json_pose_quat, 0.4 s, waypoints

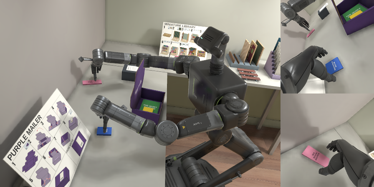R 599 -534 842, 0 0 -100, 0 -100 0, 81, tips 15 -2 124, 21 94 125, 4 95 125, -13 95 122, -27 96 106. L 597 -36 841, 0 0 -100, 20 98 0, 88, tips 15 5 124, 21 -98 125, 4 -98 125, -12 -98 122, -28 -99 105. Base. Camera 735 878 1658, -27 -79 -56, -96 26 9
{"right": {"position": [0.599, -0.534, 0.842], "rotation": [0.002, 1.000, 0.000, 0.000], "gripper": 0.081, "thumb": [0.015, -0.002, 0.124], "index": [0.021, 0.094, 0.125], "middle": [0.004, 0.095, 0.125], "ring": [-0.013, 0.095, 0.122], "little": [-0.027, 0.096, 0.106]}, "left": {"position": [0.597, -0.036, 0.841], "rotation": [0.001, 0.103, 0.995, 0.000], "gripper": 0.088, "thumb": [0.015, 0.005, 0.124], "index": [0.021, -0.098, 0.125], "middle": [0.004, -0.098, 0.125], "ring": [-0.012, -0.098, 0.122], "little": [-0.028, -0.099, 0.105]}, "base": [0.000, 0.000, 0.000]}

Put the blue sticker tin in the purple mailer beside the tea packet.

{"right": {"position": [0.599, -0.538, 0.815], "rotation": [0.007, 1.000, 0.000, -0.003], "gripper": 0.069, "thumb": [0.015, 0.006, 0.124], "index": [0.021, 0.088, 0.125], "middle": [0.004, 0.089, 0.125], "ring": [-0.013, 0.089, 0.122], "little": [-0.027, 0.093, 0.107]}, "left": {"position": [0.602, -0.037, 0.815], "rotation": [-0.001, 0.107, 0.994, -0.009], "gripper": 0.078, "thumb": [0.015, 0.000, 0.124], "index": [0.021, -0.093, 0.125], "middle": [0.004, -0.092, 0.125], "ring": [-0.012, -0.092, 0.122], "little": [-0.028, -0.095, 0.107]}}
